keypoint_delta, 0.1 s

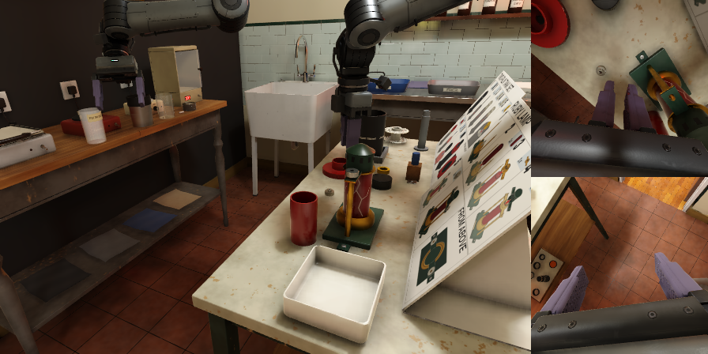R -388 164 887, 12 82 -56, -98 0 -21, 94. L 193 258 774, 0 100 0, 22 0 -98, 18. Base. Camera 415, -2 40 91, 100 4 0

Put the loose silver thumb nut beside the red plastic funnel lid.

R500500500 L500500500501500495499500504 B500500500
